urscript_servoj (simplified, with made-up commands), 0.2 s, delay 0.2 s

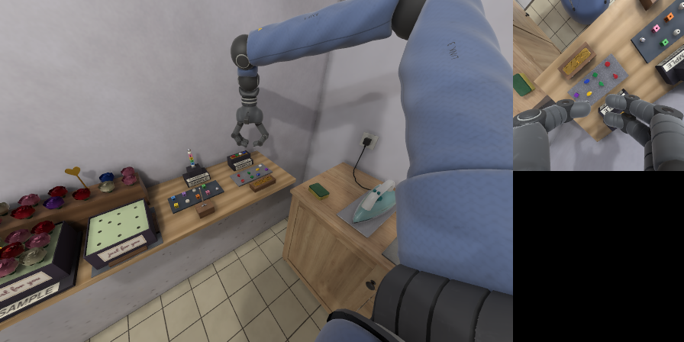R joints 133 37 -130 100 -73 30 90, 779 -297 167, 0 0 -100, 56 83 0, 20, tips 0 -23 158, 15 19 159, -15 19 159. Torso joints 620. Camera 136 -41 531, 74 -33 -59, -41 -91 0
servoj([2.3196, 0.6495, -2.2671, 1.7527, -1.2729, 0.5239, 1.5702])
rq_move(222)
set_thumb([0.000, -0.023, 0.158])
set_index([0.015, 0.019, 0.159])
set_middle([-0.015, 0.019, 0.159])
set_torso([0.620])

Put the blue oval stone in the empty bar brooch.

servoj([2.2863, 0.6861, -2.2874, 1.7676, -1.2471, 0.4762, 1.6294])
rq_move(223)
set_thumb([0.000, -0.022, 0.159])
set_index([0.015, 0.020, 0.160])
set_middle([-0.015, 0.020, 0.160])
set_torso([0.619])
